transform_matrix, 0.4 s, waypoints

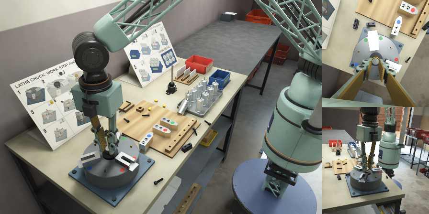R 560 764 131, 0 0 -100, -97 -26 0, 25. Base. Camera 94 1133 701, 45 -67 -58, -83 -56 1
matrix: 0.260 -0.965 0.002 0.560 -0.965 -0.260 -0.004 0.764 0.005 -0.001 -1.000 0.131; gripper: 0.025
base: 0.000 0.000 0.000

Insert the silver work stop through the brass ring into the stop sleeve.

matrix: 0.256 -0.967 -0.004 0.560 -0.967 -0.256 -0.006 0.765 0.005 0.005 -1.000 0.131; gripper: 0.040
base: 0.000 0.001 0.000
